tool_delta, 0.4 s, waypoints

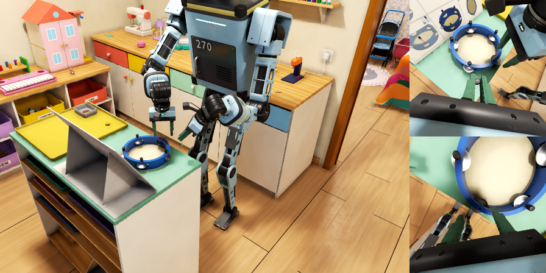R -165 759 1207, 0 100 -1, -99 0 -12, 62. L -75 710 1105, -63 76 15, 24 1 97, 11. Base. Camera 1608, 1 54 84, 100 -3 0

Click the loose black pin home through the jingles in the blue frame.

R504505501500500445500 L500500500500500500489 B500500500
